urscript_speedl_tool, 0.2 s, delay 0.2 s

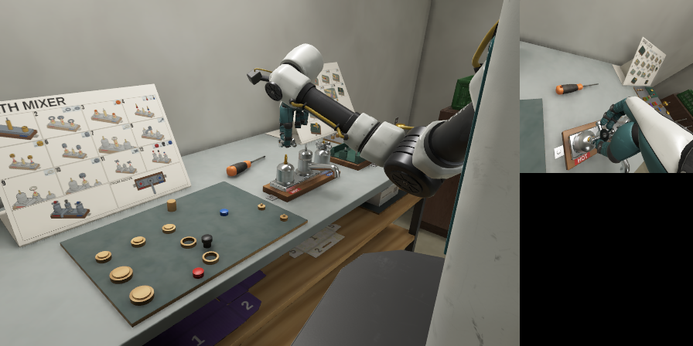R 75 283 882, 0 100 -1, 0 1 100, 26, tips 15 26 124, 23 66 126, 6 66 125, -10 43 56, -22 42 51. Base. Camera 434, 1 39 92, 100 -2 0

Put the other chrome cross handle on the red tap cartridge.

speedl(in_tool([0.000, 0.000, 0.045, 0.00, 0.00, 0.02]), a=5)
rq_move(226)
set_thumb([0.000, 0.000, 0.000])
set_index([0.000, 0.000, 0.000])
set_middle([0.000, 0.000, 0.000])
set_ring([0.000, 0.000, 0.000])
set_little([0.000, 0.000, 0.000])
set_base([0.000, 0.000, 0.00])
